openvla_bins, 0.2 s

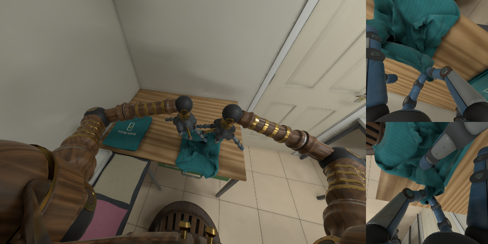R 220 98 768, 4 48 88, 52 -76 39, 3, tips 0 -9 178, 143 0 160, 0 14 180, -146 0 158. L 15 57 795, 4 48 88, -51 77 -39, 0, tips 0 9 178, 142 0 161, 0 -11 178, -146 0 158. Base. Head 11 49. Camera 1596, 0 -65 -76

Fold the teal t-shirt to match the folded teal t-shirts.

126 142 128 133 129 127 0 128 128 128 128 128 128 128 128 128 128 128 128 126 143 128 133 130 127 0 128 128 128 128 128 128 128 128 128 128 128 128 128 128 128 128 128
